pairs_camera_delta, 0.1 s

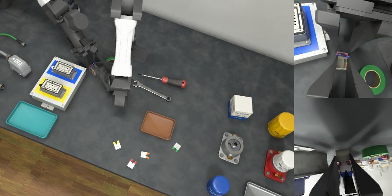R -235 -140 1147, 46 79 40, 69 -60 40, 26. L -207 -130 1113, -58 -19 79, 72 -58 39, 21. Camera 998, 11 -46 -88

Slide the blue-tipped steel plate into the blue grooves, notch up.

R: position x=+0 y=+0 z=+0 grip=-10 | L: position x=+0 y=+1 z=+1 rotation rx=-0.1 ry=-0.2 rz=+0.0 grip=-4
